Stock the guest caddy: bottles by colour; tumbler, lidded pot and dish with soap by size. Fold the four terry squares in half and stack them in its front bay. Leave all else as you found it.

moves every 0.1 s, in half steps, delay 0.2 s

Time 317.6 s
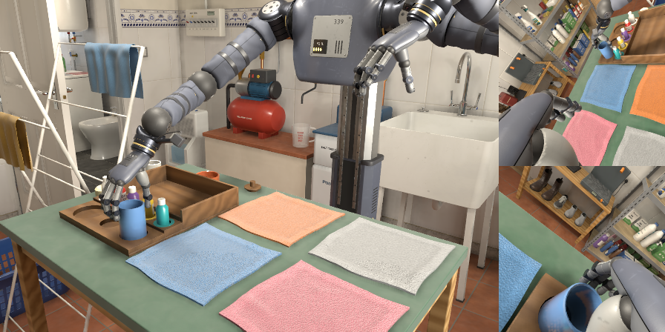C518 R428602485500600500435500424077t515501624i521592625m504593626r487593622l473591609e462542582 L570529472500600500598500518096t515512623i521394624m504394625r487393622l472396602e667510484

R500460500
R501450504
R499452519
R497462536500502500500
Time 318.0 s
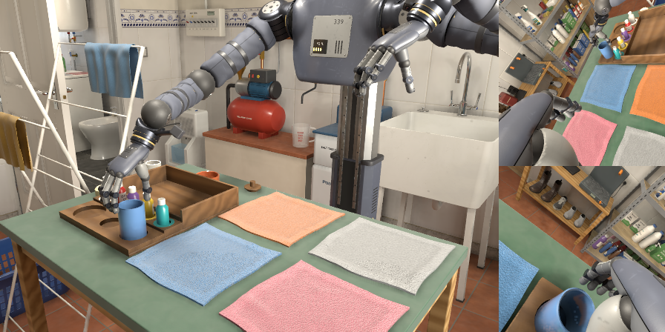C518 R428596485500600500435500424077t515501624i521592625m504593626r487593622l473591609e461541583 L570529472500600500598500518096t515512623i521394624m504394625r487393622l472396602e667510484

R493480562500506500500
R491494585502508499500
R490500596502508499500
R490502598499506498500
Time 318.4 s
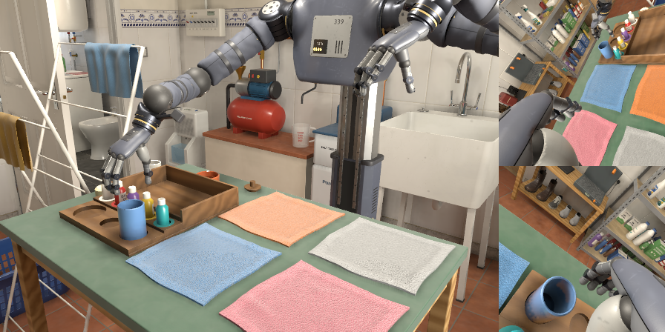C518 R427589496500600500433499426077t515501624i521592625m504593626r487593622l473591609e457540592 L570529472500600500598500518096t515512623i521394624m504394625r487393622l472396602e667510484

R490502598499506498500e485488595
R490502596500508500500e489480592
R492502595500508500500
R492502595502508499500
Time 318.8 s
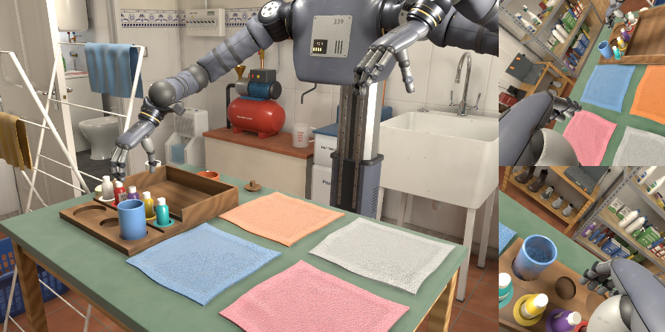C518 R425589517500600500429499430077t515501624i521592625m504593626r487593622l473591609e453540613 L569529472500600500598500518096t515512623i521394624m504394625r487393622l472396602e667510484

R490502596501508498500
R490502596499508498500
R490504598500508500500
R492502597502508499500
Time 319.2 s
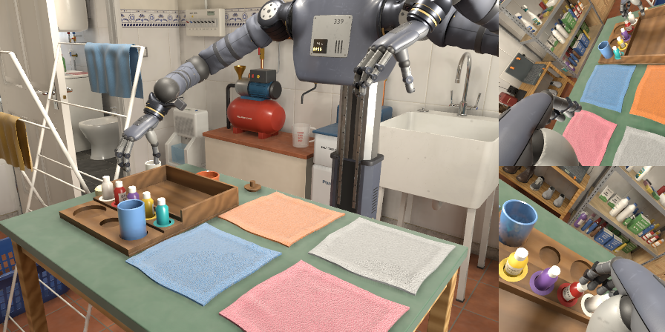C518 R423590539500600500424500435077t515501624i521592625m504593626r487593622l473591609e453534632 L570529472500600500598500518096t515512623i521394624m504394625r487393622l472396602e667510484

R492502595502508499500
R490504596500508500500
R491506591500506500500
R491510585500506500500
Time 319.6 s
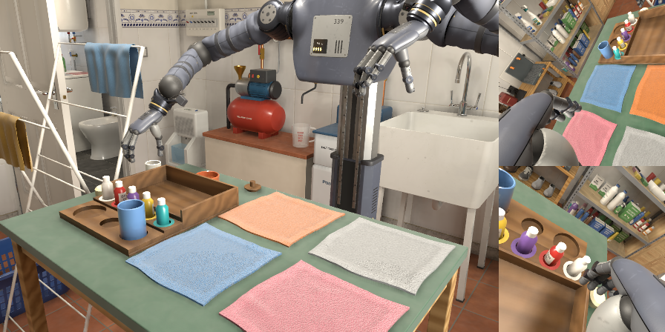C518 R421591560500600500420500440077t515501624i521592625m504593626r487593622l473591609e454522650 L570529472500600500598500518096t515512623i521394624m504394625r487393622l472396602e667510484

R491516577500506500500
R493522570501506498500
R493526568501506498500
R492526566500506500500
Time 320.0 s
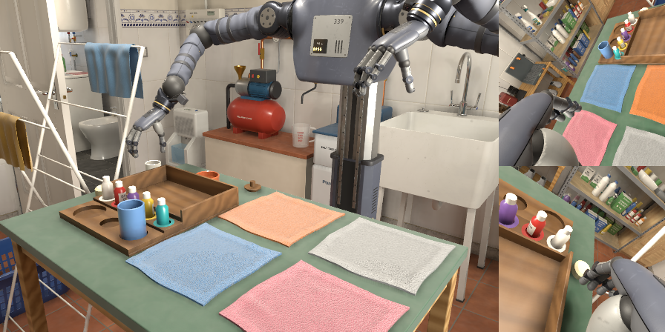C518 R418593578500600500418499443077t515501624i521592625m504593626r487593622l473591609e456506660 L570529472500600500598500518096t515512623i521394624m504394625r487393622l472396602e667510484

R493526562
R494528557500504500500
R496532540500504500500
R498538523
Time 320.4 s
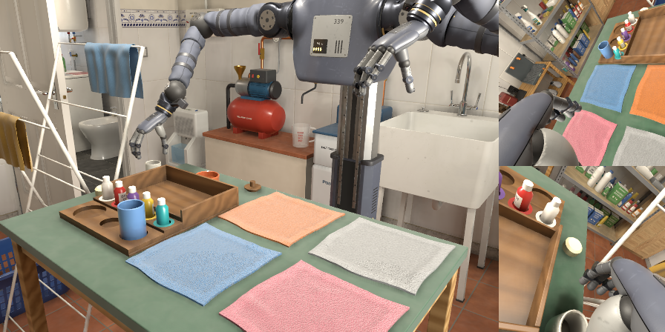C518 R417599593500600500416500446077t515501624i521592625m504593626r487593622l473591609e456497662 L570529472500600500598500518096t515512623i521394624m504394625r487393622l472396602e667510484

R499540511
R499540504
R500530500
R500518500
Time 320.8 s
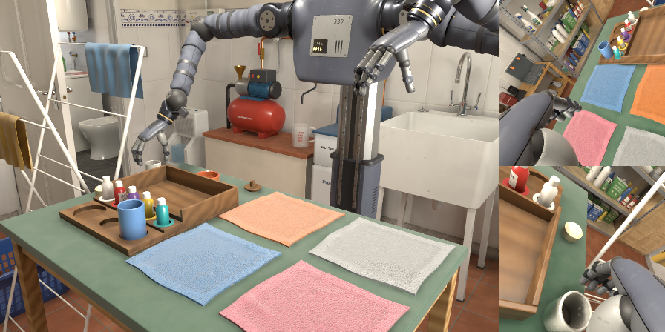C518 R416608597500600500415500447077t515501624i521592625m504593626r487593622l473591609e457500663 L569529472500600500598500518096t515512623i521394624m504394625r487393622l472396602e667510484

R500508500
hold
hold
Rt500504500i500495500m500496500r500497500l499496501
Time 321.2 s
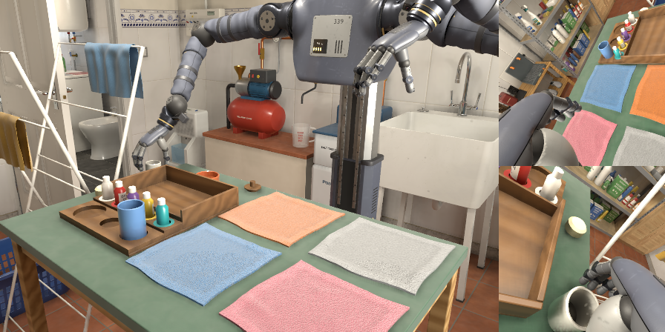C518 R416611597500600500415500447077t515501624i521592625m504593626r487593622l473591609e457505662 L570529472500600500598500518096t515512623i521394624m504394625r487393622l472396602e667510484

Rt500512500i500488500m500488500r500489500l499488501
Ri500488500r500489500
Rt500511500i500489500m500488500r500489500
Rt500503500i500495500m500495500r500495500l500501499
Rt500503500i500501500m500495500r500495500l500500499
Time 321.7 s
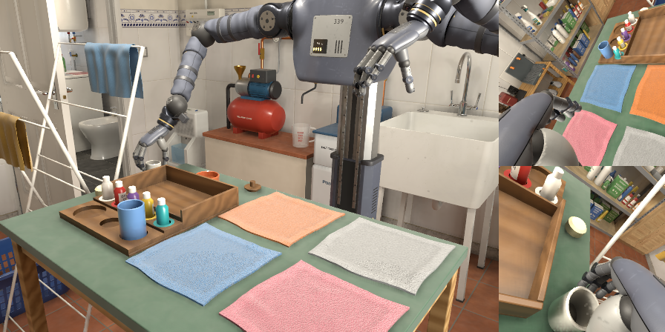C518 R416611597500600500415500447058t515510625i521582625m504583626r487584622l472579610e457505662 L569529472500600500598500518096t515512623i521394624m504394625r487393622l472396602e667510484

Ri500499500m500499500r500494500l500496500
Rt501511499i500494499m500498499
Rt501518497i500489498m500496498
Rt501519497i500490499m500495499
